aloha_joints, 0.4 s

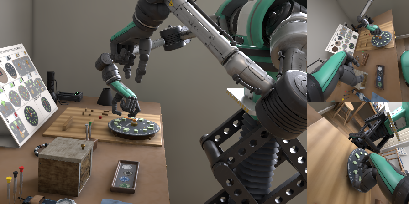R joints 73 39 -89 76 111 -90 -140, 429 -164 824, 6 22 -97, -98 20 -2, 11, tips 17 28 106, 17 66 108, 7 43 69, -10 40 60, -21 39 54. L joints 26 58 -2 125 87 -89 -15, 401 231 1062, 0 0 -100, -57 82 0, 17, tips 15 -24 124, 15 -69 126, 7 -43 74, -10 -40 66, -21 -39 60. Torso joints 291. Base. Camera 386 1011 1206, -5 -97 -26, -99 3 10
[0.459, 1.015, -0.034, 2.176, 1.513, -1.548, -0.259, 0.18, 0.015, -0.024, 0.124, 0.015, -0.069, 0.126, 0.007, -0.043, 0.074, -0.010, -0.040, 0.066, -0.021, -0.039, 0.060, 1.268, 0.688, -1.562, 1.324, 1.936, -1.574, -2.441, 0.12, 0.017, 0.028, 0.106, 0.017, 0.066, 0.108, 0.007, 0.043, 0.069, -0.010, 0.040, 0.060, -0.021, 0.039, 0.054, 0.291, 0.000, 0.000, 0.000]

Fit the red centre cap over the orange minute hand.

[0.461, 1.015, -0.035, 2.176, 1.513, -1.549, -0.258, 0.18, 0.015, -0.024, 0.124, 0.015, -0.069, 0.126, 0.007, -0.043, 0.074, -0.010, -0.040, 0.066, -0.021, -0.039, 0.060, 1.266, 0.811, -1.524, 1.346, 2.038, -1.357, -2.032, 0.11, 0.017, 0.028, 0.106, 0.017, 0.066, 0.108, 0.007, 0.044, 0.074, -0.010, 0.040, 0.064, -0.021, 0.039, 0.059, 0.290, 0.000, 0.000, 0.000]
